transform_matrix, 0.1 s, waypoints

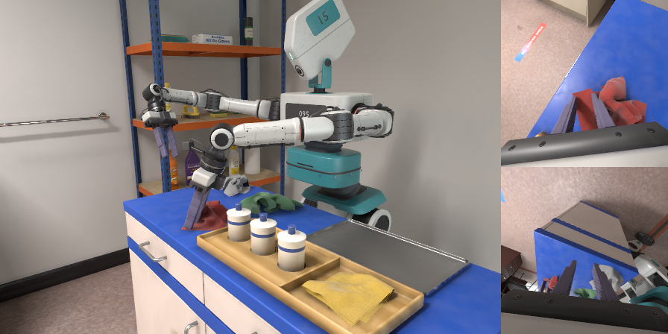R 529 -328 125, 1 50 -87, -97 -21 -13, 40. L 665 79 17, 23 -28 -93, -78 -63 0, 36. Base. Camera 1114 934 404, -59 -77 -24, -79 61 -1
right matrix: 0.246 -0.969 0.009 0.529 -0.843 -0.209 0.497 -0.328 -0.479 -0.130 -0.868 0.125; gripper: 0.040
left matrix: 0.586 -0.776 0.234 0.665 -0.722 -0.631 -0.285 0.079 0.369 -0.002 -0.930 0.017; gripper: 0.036
base: 0.000 0.000 0.000

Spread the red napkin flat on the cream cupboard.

right matrix: 0.245 -0.969 0.012 0.528 -0.844 -0.207 0.495 -0.328 -0.477 -0.131 -0.869 0.125; gripper: 0.039
left matrix: 0.586 -0.776 0.234 0.667 -0.722 -0.631 -0.285 0.078 0.369 -0.002 -0.930 0.013
base: 0.001 0.000 0.000
